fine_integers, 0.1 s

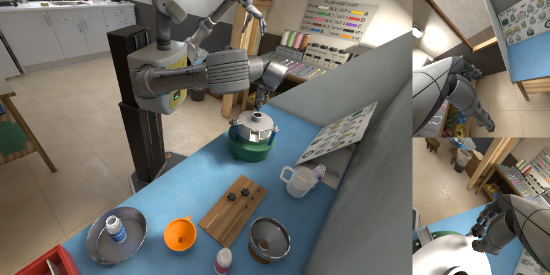R 525 46 984, 0 0 -100, -11 99 0, 41, tips 14 22 134, 25 79 136, 6 79 135, -10 44 71. L 387 553 1197, 0 0 -100, -100 0 0, 104, tips 9 10 133, 25 -112 135, 7 -113 135, -11 -113 131. Base. Camera 502 -834 1464, -19 74 -65, 95 30 7
52544,4568,98378,-1710,31361,-68,4085,1392,2215,13391,2539,7908,13563,626,7932,13547,-1033,4355,7086,38703,55329,119661,22195,-22203,-32,10370,876,995,13308,2490,-11244,13485,651,-11259,13531,-1134,-11327,13128,0,0,0

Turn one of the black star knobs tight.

52349,4655,98389,-4710,31062,-81,3671,1392,2515,13391,2539,7508,13563,726,7632,13547,-1030,4350,7088,38558,55527,119614,22193,-22193,8,10370,876,995,13308,2490,-11244,13485,651,-11259,13531,-1134,-11327,13128,1,-1,0
